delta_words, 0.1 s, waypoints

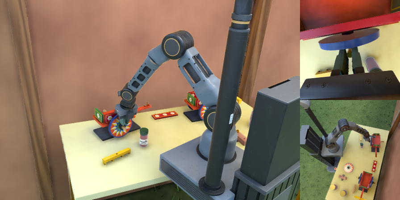R -100 717 1225, -16 96 24, 82 0 57, 12. Base. Camera 1585, 2 44 90, 100 -4 0

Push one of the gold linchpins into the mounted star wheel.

R down 5 tipaway 0 close 12 B500500500
